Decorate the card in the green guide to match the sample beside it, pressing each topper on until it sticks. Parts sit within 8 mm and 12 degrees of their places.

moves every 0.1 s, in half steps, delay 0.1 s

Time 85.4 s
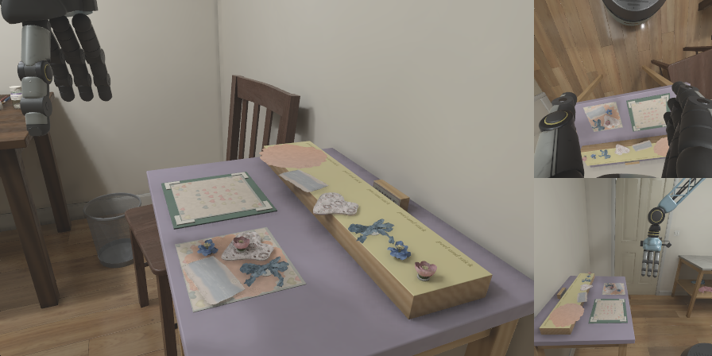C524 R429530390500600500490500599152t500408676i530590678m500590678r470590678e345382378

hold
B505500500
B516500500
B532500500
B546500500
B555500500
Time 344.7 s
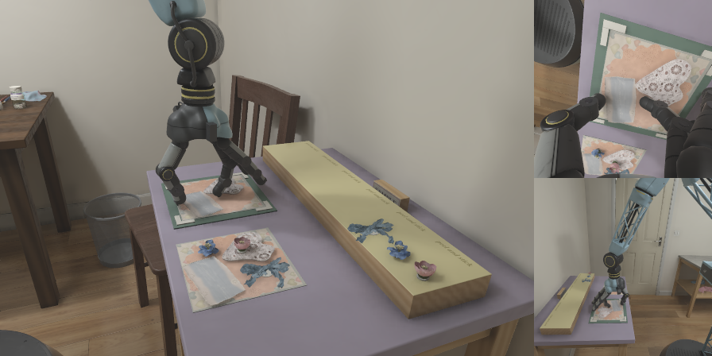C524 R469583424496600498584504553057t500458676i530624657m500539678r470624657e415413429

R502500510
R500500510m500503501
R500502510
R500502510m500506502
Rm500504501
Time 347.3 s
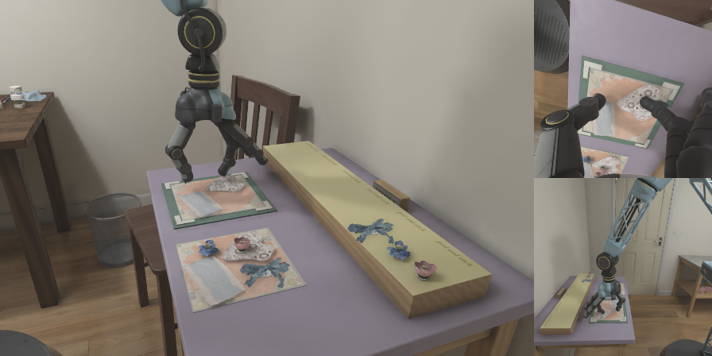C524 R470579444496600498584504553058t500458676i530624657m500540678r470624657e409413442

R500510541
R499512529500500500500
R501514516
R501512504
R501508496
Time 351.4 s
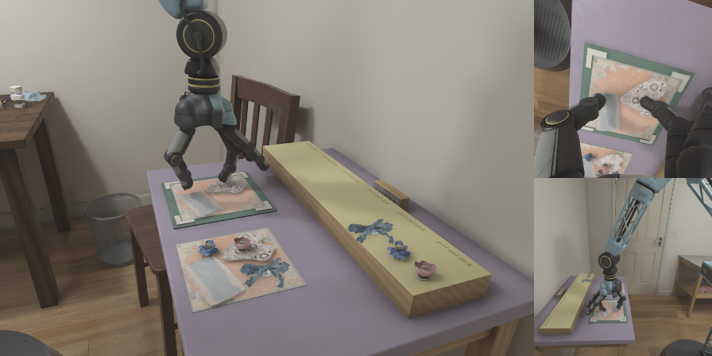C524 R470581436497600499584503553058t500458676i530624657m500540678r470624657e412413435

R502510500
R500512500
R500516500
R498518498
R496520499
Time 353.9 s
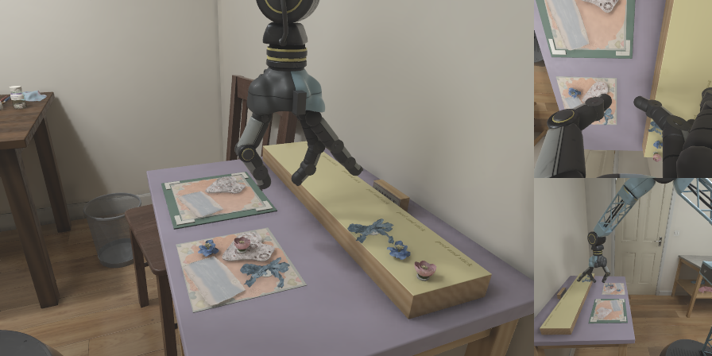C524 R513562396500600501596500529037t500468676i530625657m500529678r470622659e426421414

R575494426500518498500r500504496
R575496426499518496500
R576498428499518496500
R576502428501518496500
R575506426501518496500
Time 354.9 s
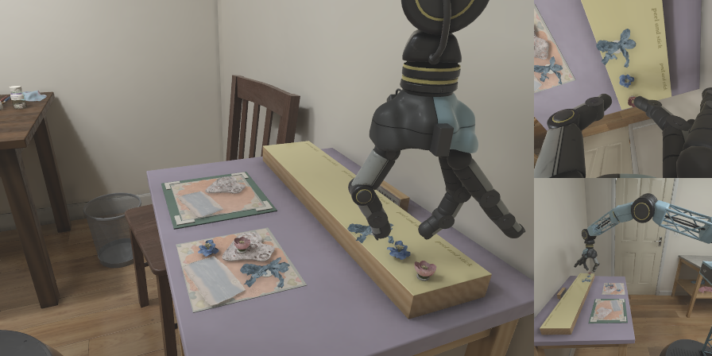C524 R551564359503600500600497498037t500468676i530625657m500529678r470622659e444459388

R524524479
R511514492
R504506497
hold
hold
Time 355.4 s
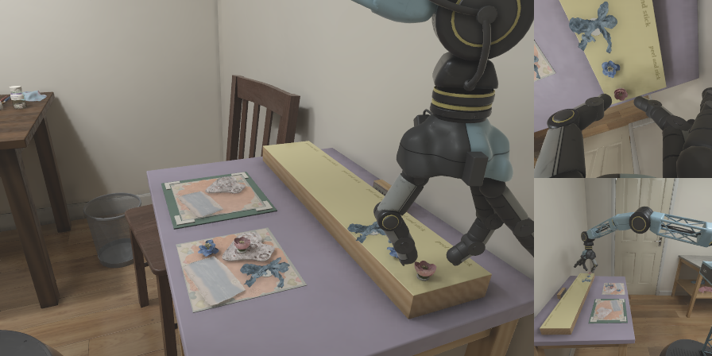C524 R556568355504600500600496496037t500468676i530625657m500529678r470622659e446466385

hold
hold
R497504505
R497512507
R497518507
R498520502t500501500m500499500r500503497
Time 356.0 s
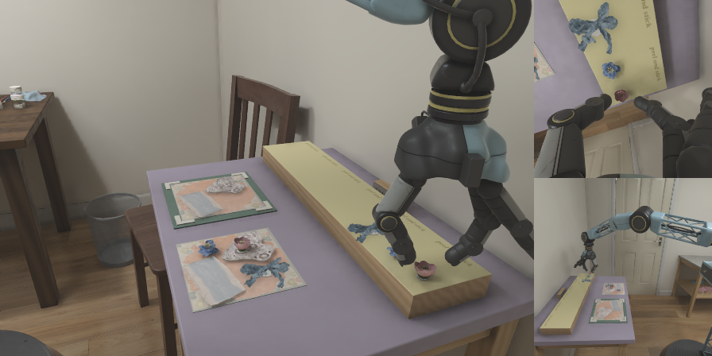C524 R555570356504600500600496496037t500468676i530625657m500529678r470622659e446466386

R500516500i500499501m500498500r500502498
R500512500t500502500i500494505m500496500r500499500
Rt500499500i500500501m500501500r500503497
Rt500503500i500498501m500497500r500503497
Rt500501500i500503497m500500501r500506494
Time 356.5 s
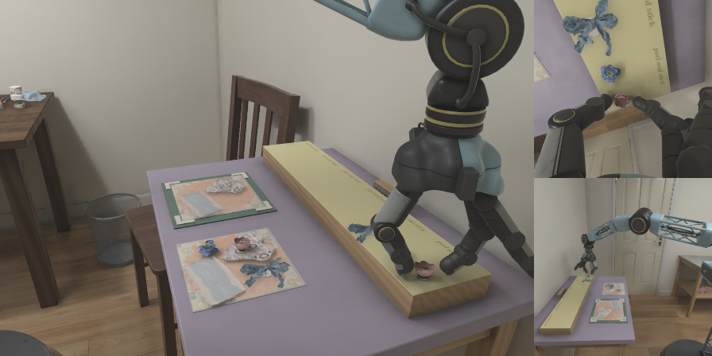C524 R555573356504600500600496496035t500469676i530622659m500527678r470619662e446467386

R500500500i500502499m500498500
R500502500t500502499i500498502m500496499r500503498
Rt500499500i500501500m500499500r500506495
Rt500502500i500497502m500496499r500503497
Rt500500501i500502498m500500501r500503497
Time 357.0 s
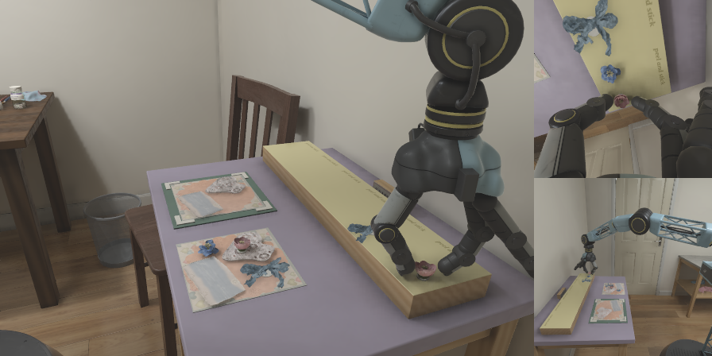C524 R555573356504600500600496496030t500471675i530623658m500524677r470622659e446468386

Rt500503501m500497501r500502498
Rt500504501m500497501
Rt500505500m500495500
Rt500501500m500499500
Rt500502499i500497503m500495498r500497503
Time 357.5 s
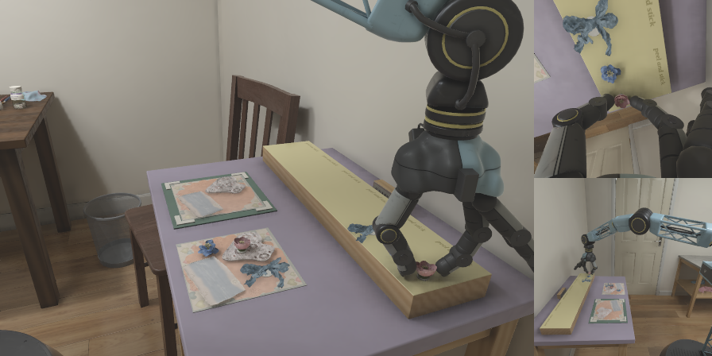C524 R555573356504600500600496496023t500474676i530624657m500521679r470624657e446468386

Ri500495505r500493506
Rt500504499i500493506m500494498
Ri500493505
Ri500496503m500496499r500496503
Ri500495503r500495503
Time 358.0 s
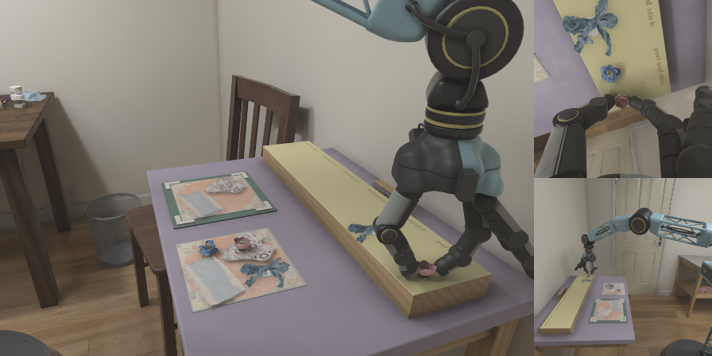C524 R555573356504600500600496496021t500475676i530616664m500520678r470618663e446468386

Ri500495504r500495503
Rr500495503
R500498500
R500496500
R500492500
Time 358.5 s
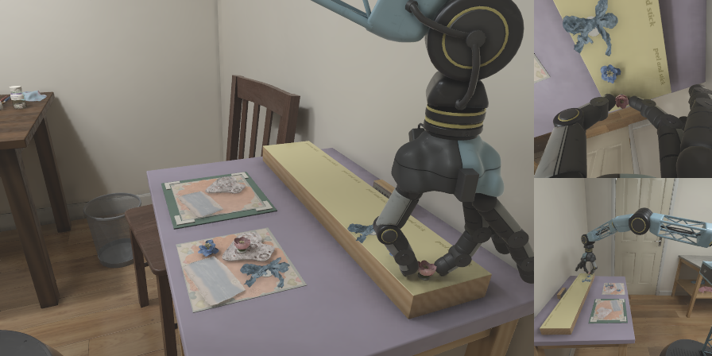C524 R555573356504600500600496496020t500476676i530611668m500520678r470611667e446468386

R500490500
R500486500
R500484500
R500480500
R500480500
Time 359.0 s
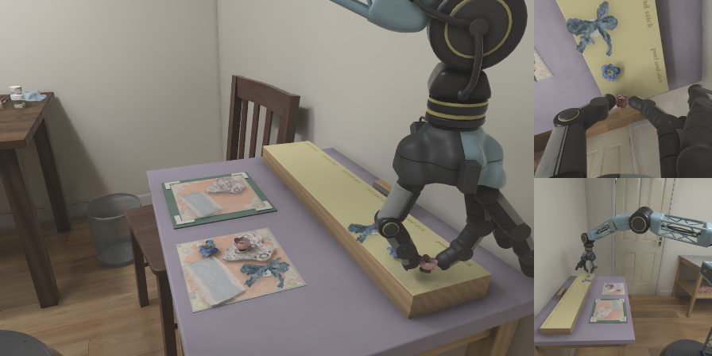C524 R555570356504600500600496496020t500476676i530611668m500519678r470611667e446465386

R500486500
hold
hold
hold
hold
R488492511
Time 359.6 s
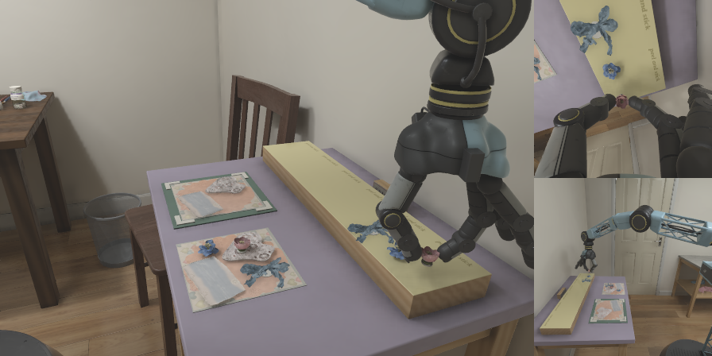C524 R555568356504600500600496496020t500476676i530611668m500519678r470611667e446464386

R472484526502500498500e487440537
R454478548501500496500
R441482562499500496500
R433490572
R427492575500500498500
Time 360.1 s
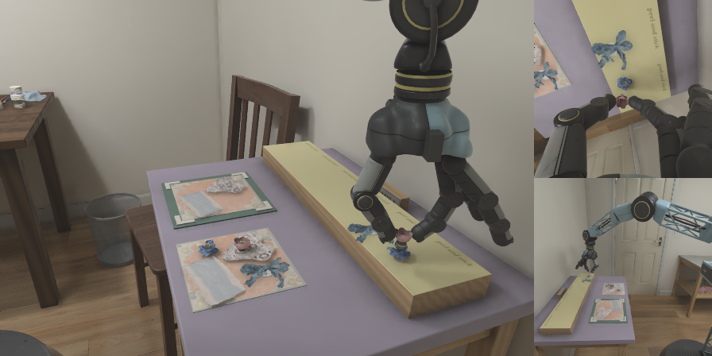C524 R545564367507600501600493496020t500476676i530611668m500519678r470611667e439443399

R423496578499500496500
R423496578
R424500580500500498500
R426502580500498498500
R425502578500498498500
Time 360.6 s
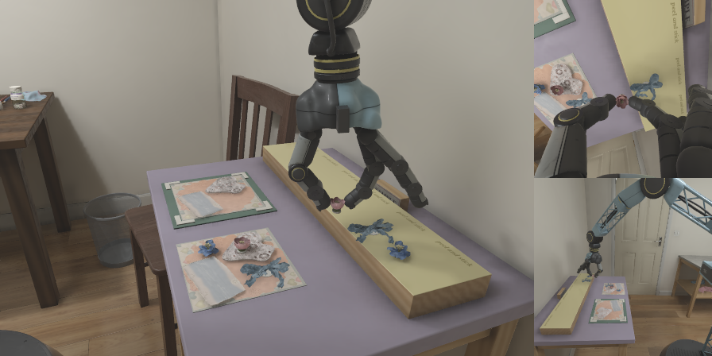C524 R526564387511599500599489496019t500476676i530611668m500519678r470611667e427424413

R425502578500500498500e457456551
R425506578e457460551
R423508578500500498500e458462547
R425510576e459464543
R425510576500498498500e461470540
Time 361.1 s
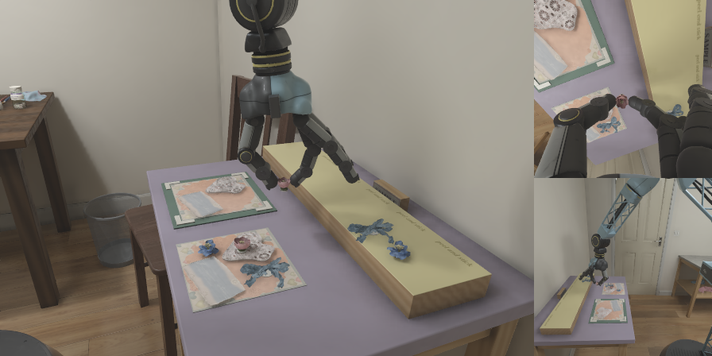C524 R506565407514599500599486497019t500476676i530611668m500519678r470611667e416412425

R425512578500498498500e461474540
R425516578502500498500e461478542
R427520577502500498500e465482541
R429524575500500498500
R437528565500500498500
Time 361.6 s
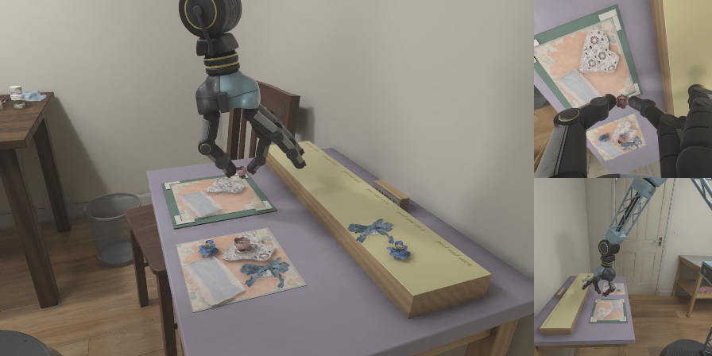C524 R486570428517599500598483497019t500476676i530611668m500519678r470611667e406407436

R449530551500500498500
R468530533
R481530520
R493520507
R498508500
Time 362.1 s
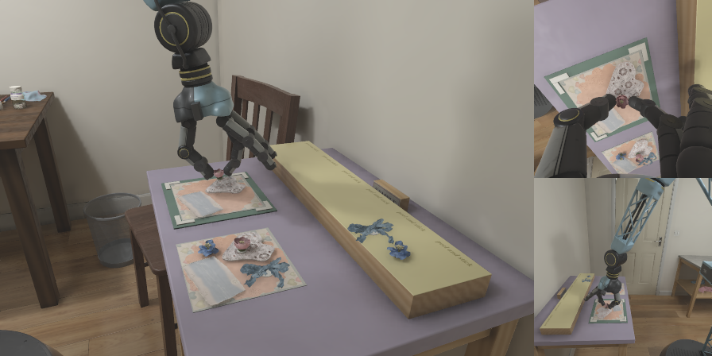C524 R477577438518598500598482497019t500476676i530611668m500519678r470611667e406409441

hold
hold
hold
R502504502500492500500
R503508504500486500500
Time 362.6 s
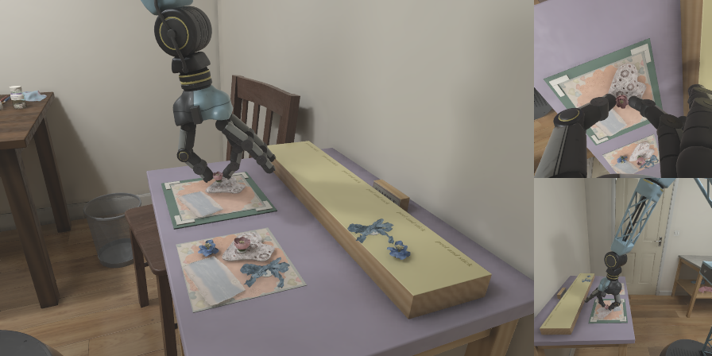C524 R477578438518598500598482499019t500476676i530611668m500519678r470611667e406409440

R502510502
R502508500
R500506500
R500504500
R500504498
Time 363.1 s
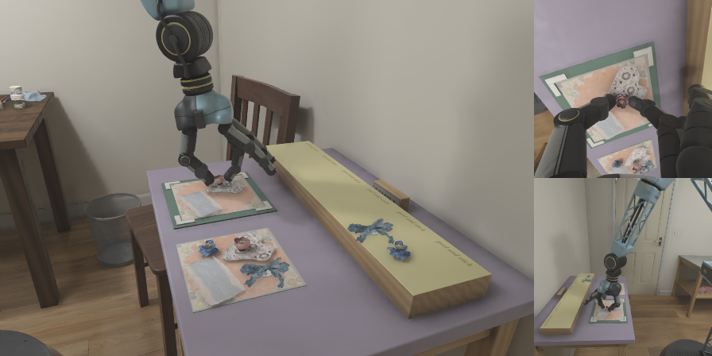C524 R477580438518598501598482503019t500476676i530611668m500519678r470611667e408410438

hold
R500500500t500501500m500499500
Rt500499500m500501500
hold
Rt500498500m500501500
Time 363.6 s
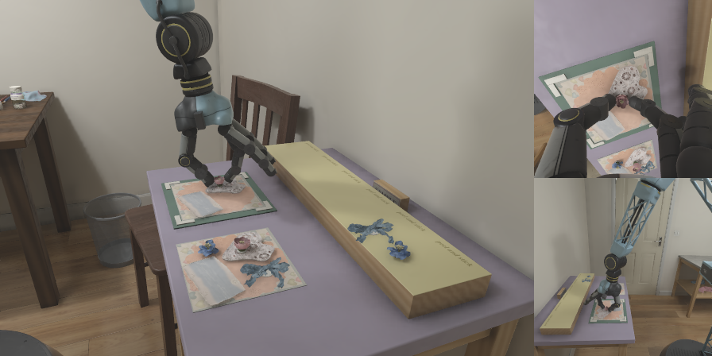C524 R477580438518598501598482503022t500475676i530611668m500520678r470611667e409410438

Rm500501500
Rt500498500m500502500
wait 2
Rt500497500i500505496m500505500r500505497
Ri500509493r500509494
Rt500498500i500511492r500510492
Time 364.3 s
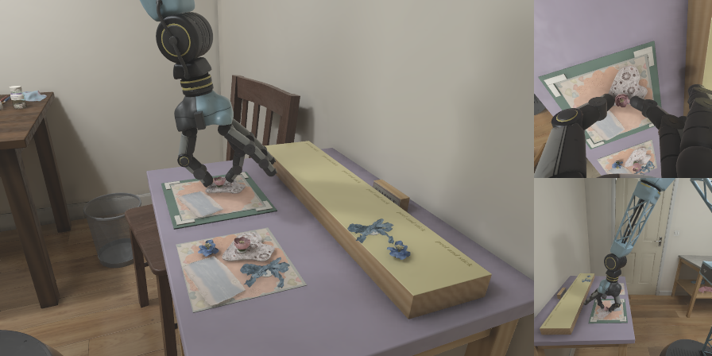C524 R477580438518598501598482503028t500472676i530613666m500524678r470614666e409410438

Ri500509493r500508493
Rr500506495
Rt500499500i500503497m500502500
R500496500
R500492500m500501500
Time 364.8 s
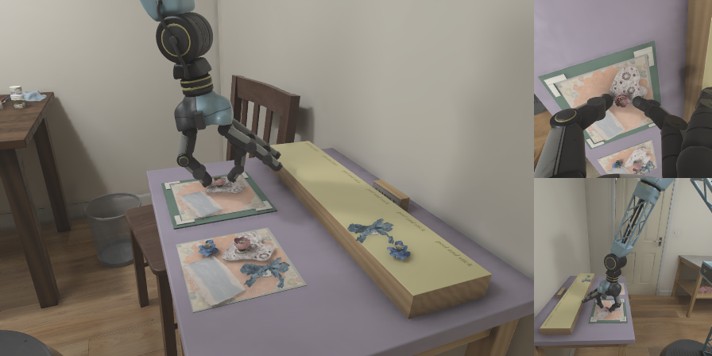C524 R477580438518598501598482503033t500471676i530623658m500527678r470625657e408410438

R500486500i500504496
R496482499i500503497
R486478501500502508500
R476478503500506518500
R474488503500508522500
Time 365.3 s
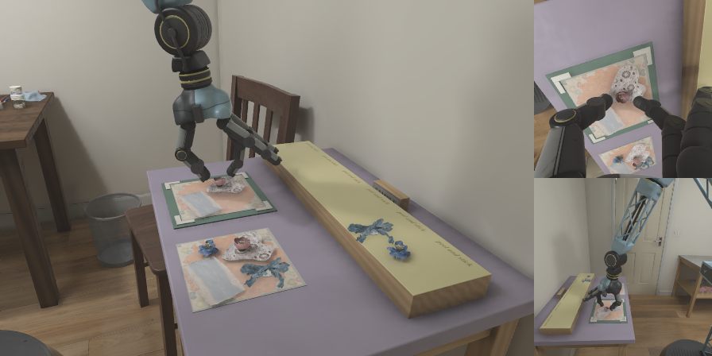C524 R475576438514599501599486502034t500470676i530620661m500528678r470624657e405408440

R476498501500508522500i500503497
R484504499
R494502501499502506500
R498500500i500503497
Ri500503497
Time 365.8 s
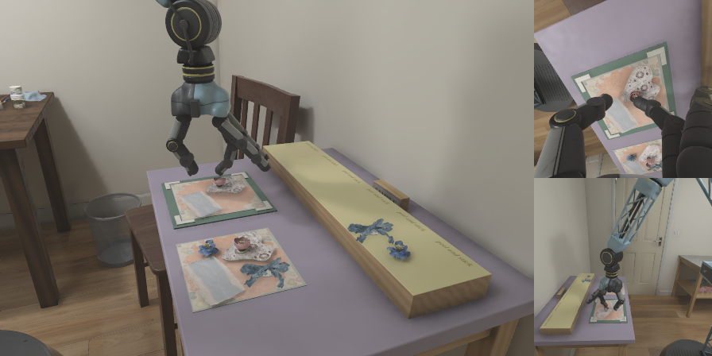C524 R470575439502600500600498497035t500470676i530619662m500528678r470624657e405409443

Ri500506494
hold
hold
R500504498
R502510498
R502510500
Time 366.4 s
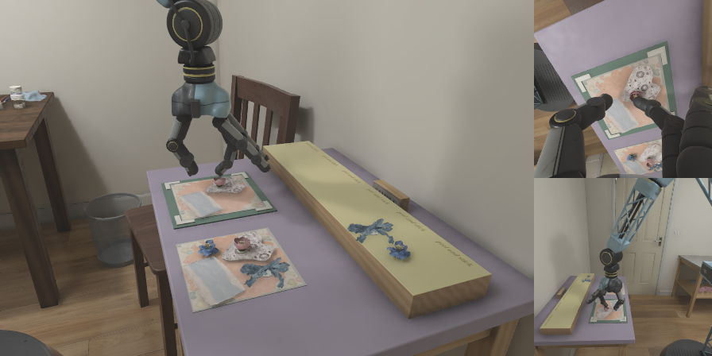C524 R471576438502600500600498497035t500470676i530619662m500528678r470624657e406410443

R500508500
R500504500
R500506500
R500508500
R498508498
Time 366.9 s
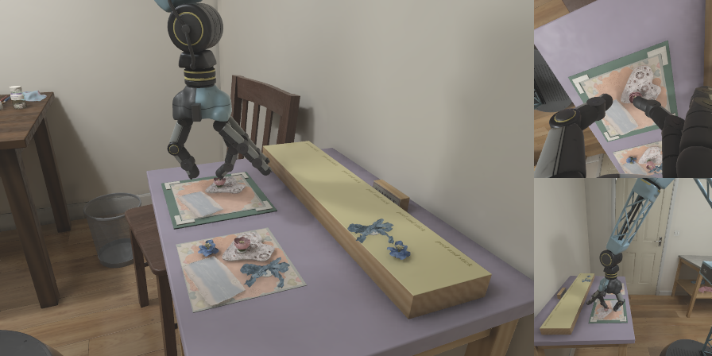C524 R471577439502600500600498497034t500470676i530619662m500527677r470624657e406411443

R498508498m500501501
hold
hold
R500488498m500502502
R505466493
R519438484
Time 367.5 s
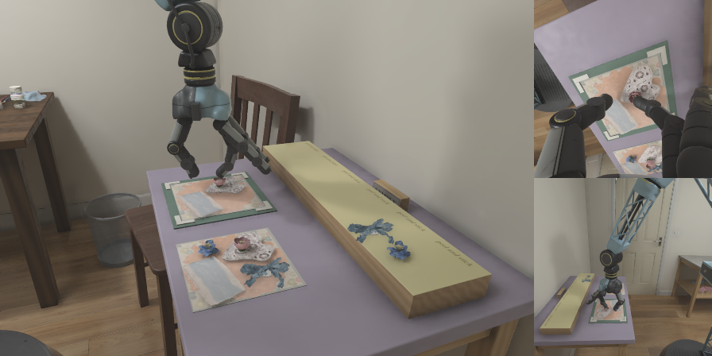C524 R471574438502600500600498497035t500470676i530619662m500529679r470624657e405409442

R532424475m500499500e475468487
R539432472m500499499e483476487
R536450475e493486487
R521474484e498494492
hold
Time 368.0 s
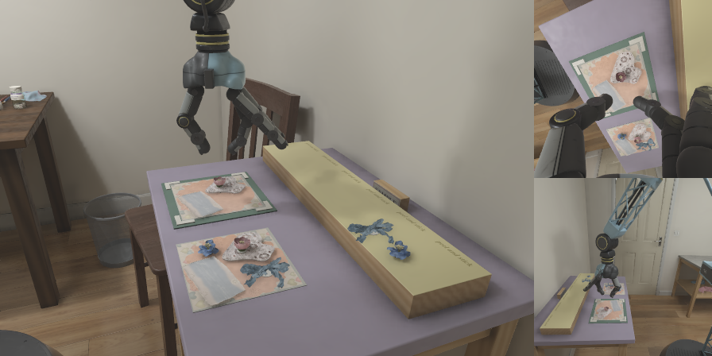C524 R479560432502600501600498497034t500470676i530619662m500528678r470624657e401404439

R500500500
hold
Rt500499500i500505496
Rt500491503i500501500m500509503r500496504
Rt500470506i500493505m500529505r500485511
Rt500450503i500479513m500543503r500476516
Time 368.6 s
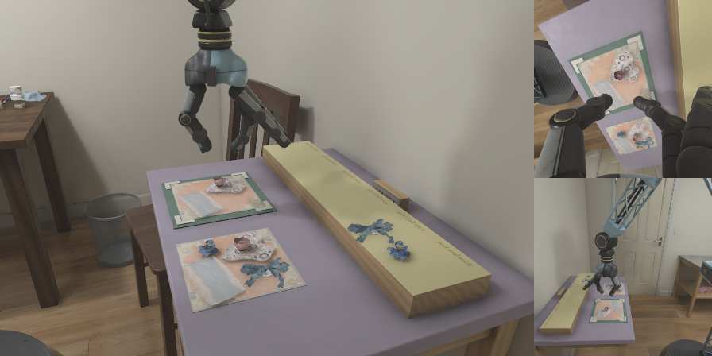C524 R479560432502600500600498497043t500466678i530620661m500532680r470623659e401404439

Rt500447497i500476514m500552497r500475515
Rt500464495i500478511r500479511
Rt500481495m500521495
Rt500489497i500494503m500507498
hold
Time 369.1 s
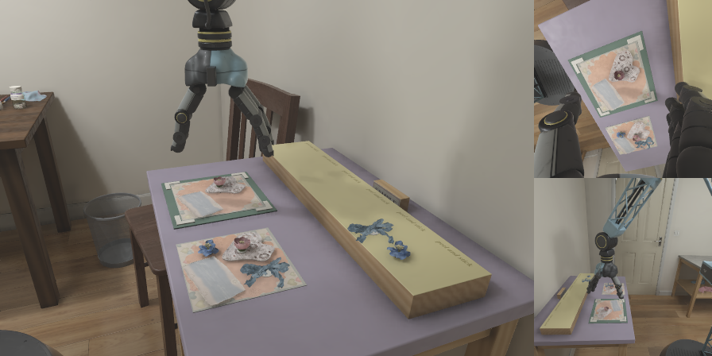C524 R479560432502600500600498497152t500412678i530592677m500589678r470592677e401404439

R502498500t500498499i500497501m500498500r500497501
R509498494500498500500t500505499i500493500m500494500r500494500
R521500484500496498500t500509500i500490500m500491500r500491500
R535502473502494498500t500510499i500490500m500490500r500490500
R545500467502492498500t500510499i500490499m500490499r500490499
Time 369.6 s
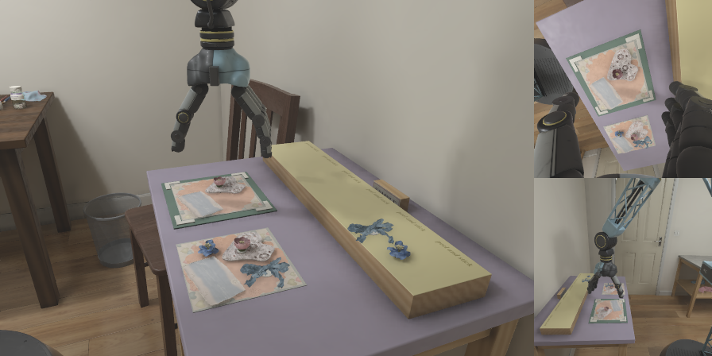C524 R482560430503600500600497499145t500414677i530582678m500582678r470583679e404405437

R550500462499492496500t500508500i500490500m500490500r500490500
R554500461499492496500t500507500i500490500m500490500r500490500
R556502461501492496500t500506500i500490500m500489500r500490500
R555502459501492496500t500507500i500489500m500489500r500489500
R553502459499492496500t500508499i500489500m500489500r500489500
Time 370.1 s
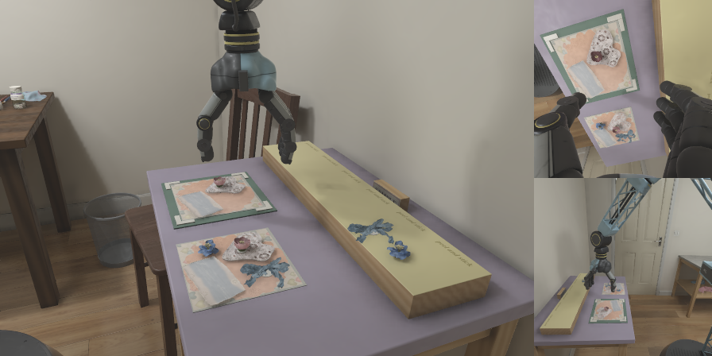C524 R496560420505600501600495507117t500426677i530566678m500566678r470567678e412410429

R554502461499492496500t500508499i500489500m500489500r500489500
R556502461501492496500t500509499i500488500m500488500r500488500
R555504459502492498500t500509500i500490500m500490500r500489500e530526474
R553504459501492496500t500510500i500495500m500495500r500495500
R552506461501492496500t500510500i500496500m500497500r500496500
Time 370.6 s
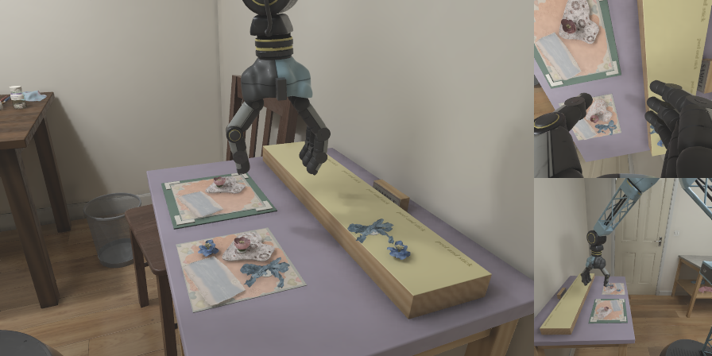C524 R511560410507600502599493514089t500437676i530550678m500550678r470550678e420416422

R553504459501492496500t500511500i500498500
R553506459499492496500t500499500
R554508463499492496500t500502500i500497500m500496500r500496500
R554508461501492496500t500502500i500499500m500499500r500499500
R553510459501492496500t500505500
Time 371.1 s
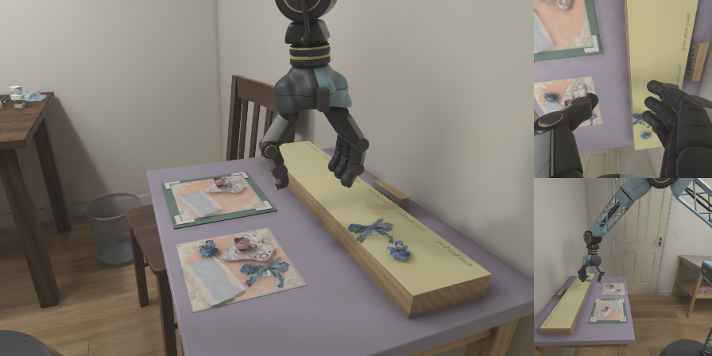C524 R525562400510600503597490522079t500445676i530547678m500547678r470547678e428424414

R553512459501492496500t500505500i500501500r500501500
R554516463501492496500t500502500i500499500m500499500r500499500
R552518463501494496500t500502500i500501500m500501500r500501500
R545522467501494496500
R535522473502494498500
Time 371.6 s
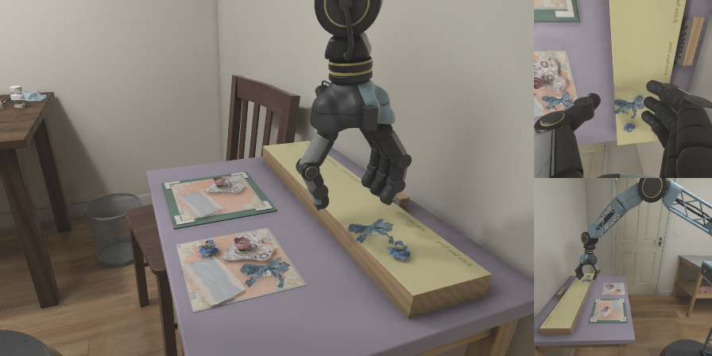C524 R539566389512599504595487528075t500449676i530547678m500547678r470547678e435436405

R521524484
R512520489500500498500
R504512499
hold
R498500500
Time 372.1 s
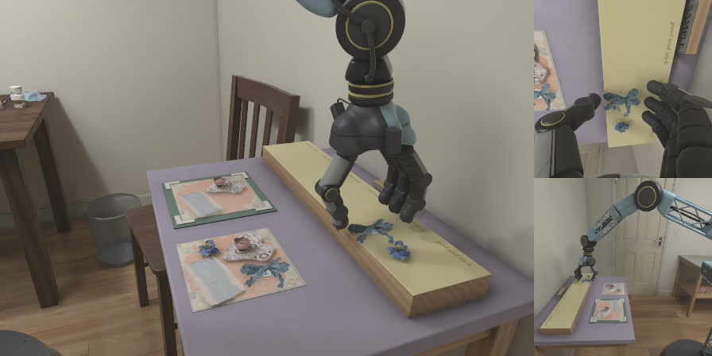C524 R543571386513599505594486530075t500450676i530548678m500548678r470547678e438441403

hold
hold
hold
R500508498
R500516498
R500520498
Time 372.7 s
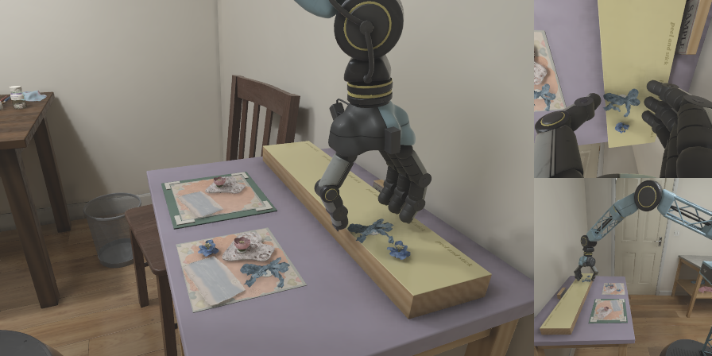C524 R543572386513599505594486530075t500450676i530548678m500548678r470547678e438441402

R500518500e503512507
R500514500
R500512500
R500508500
R500506500
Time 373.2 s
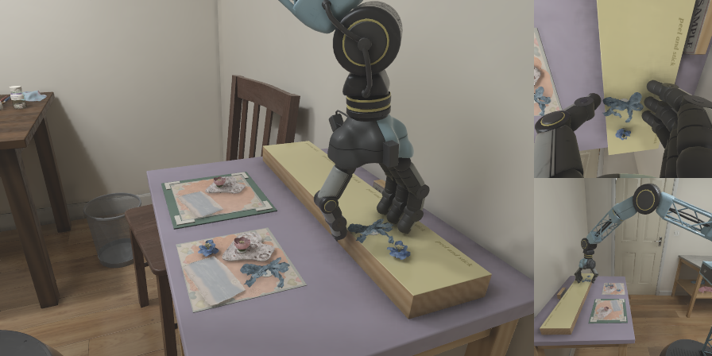C524 R543576386513599505594486530075t500450676i530548678m500548678r470548678e439444403

hold
hold
R498502500
R498498500t500502500i500498500m500498500r500498500
Rt500501500i500499500m500499500r500499500
Rt500504500i500498500m500498500r500498500
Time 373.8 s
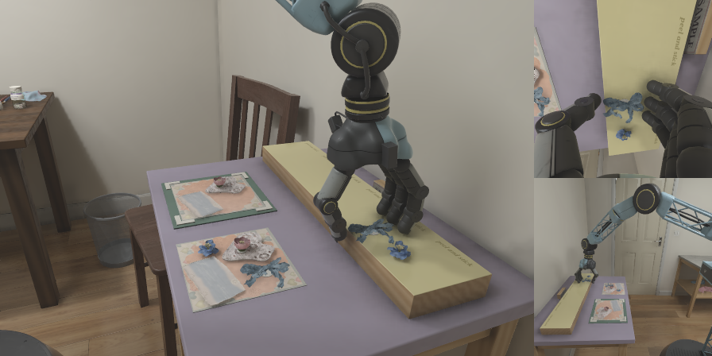C524 R543576386513599505594486530073t500450676i530547678m500547678r470547678e439443403

Rt500504500i500498500m500498500r500498500
hold
Rt500504500i500497500m500497500r500497500
Rr500497500
Rt500503500i500497500m500497500r500496500
Rt500504500i500497500m500497500
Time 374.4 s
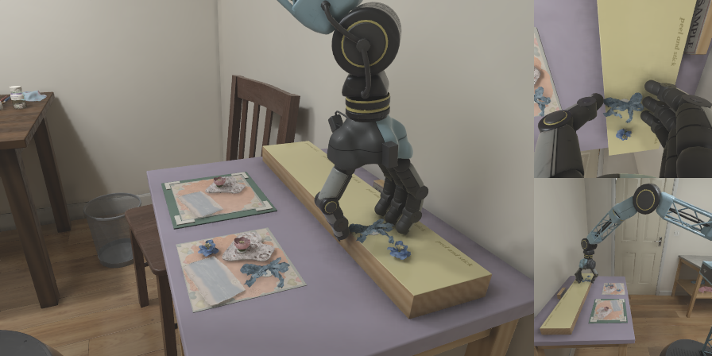C524 R543576386513599505594486530066t500455676i530544678m500544678r470544678e439443403

Rm500497500r500496500
Rt500504499i500497499m500496499
Rr500496499
Ri500498500
R500500500499500504500m500496500
R502498500499500506500t500504499i500499500r500498500
R502496500497500507500
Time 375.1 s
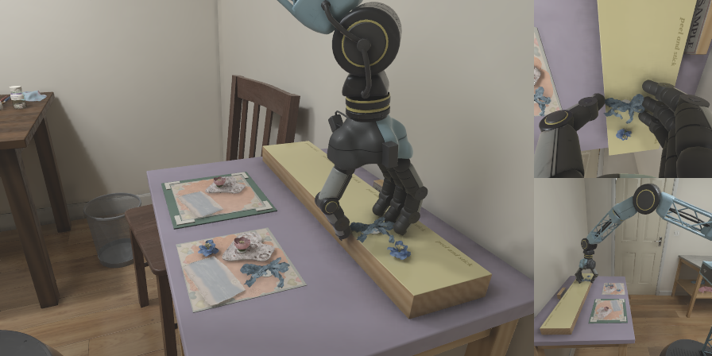C524 R543576386512599504595488530062t500457676i530540678m500543678r470540677e439445403

R500496500497500507500
R500494500497500507500
R502490498
R500486498
R500480500500500502500
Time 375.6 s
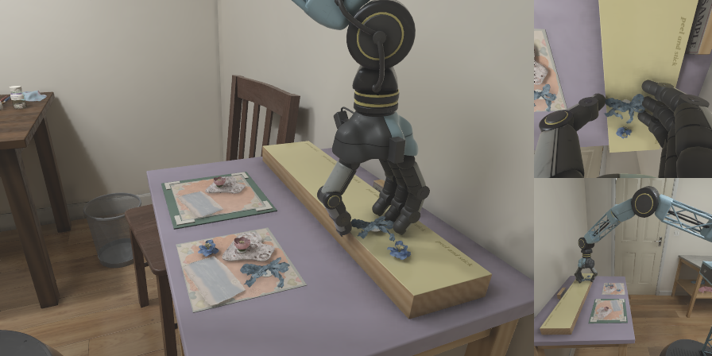C524 R543574386507600503595493530062t500458675i530539678m500543678r470540678e440446404

R500478500
R502480500
R500486500
hold
Rt500502500i500499500m500495499r500499500
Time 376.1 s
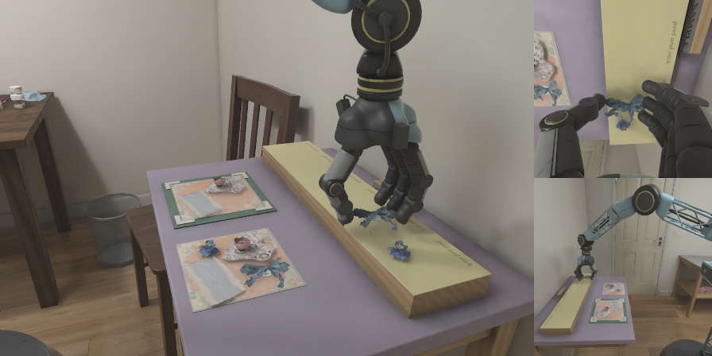C524 R543569386506600503595493530061t500458675i530539678m500543678r470540678e439444404

hold
hold
R489490508
R475482519
R454478537500500502500
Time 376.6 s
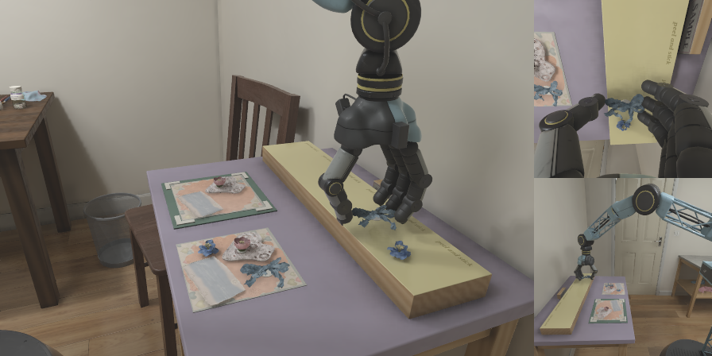C524 R542569387506600503595493530061t500458676i530539678m500542678r470539678e438441406

R436484549501500504500
R426492557501500504500
R422494558501500504500
R422500560
R422504560501498504500e466458543
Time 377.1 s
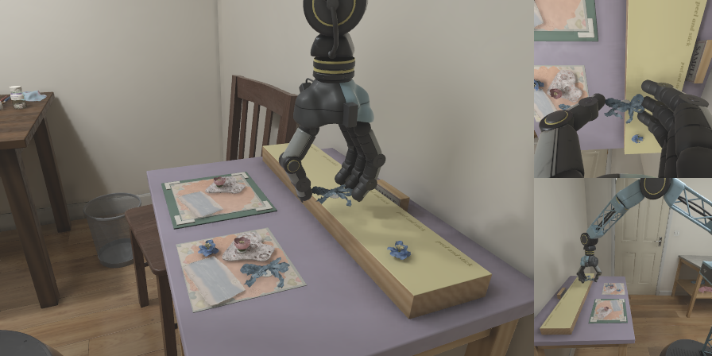C524 R524566400504600503595495530061t500458676i530539678m500542678r470539678e428426414

R422508560501498506500e467464541
R422510560
R424514560501500504500
R422516558501500504500
R424522558501500506500
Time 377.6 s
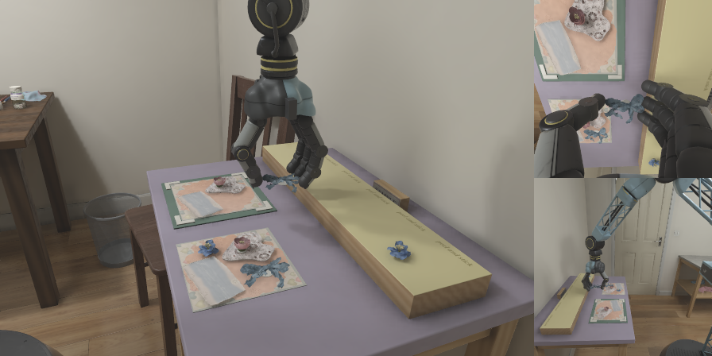C524 R503569416502600504595497531061t500458676i530539678m500542678r470539678e420417424

R428530557
R440534548501498504500
R454536535
R471534520500500502500
R484530511
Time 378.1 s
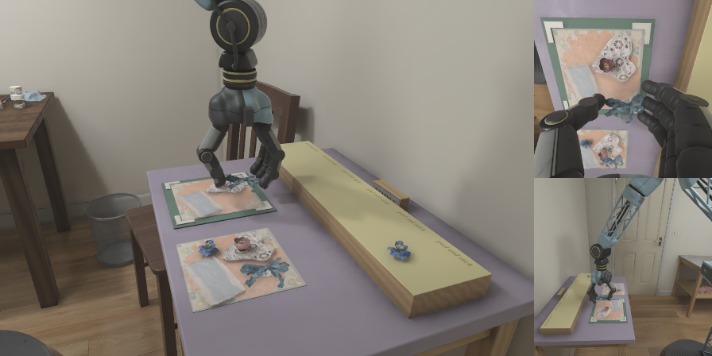C524 R488577428499600505595500532061t500458676i530539678m500542678r470539678e418416429

R495516505
hold
hold
R500500500
hold
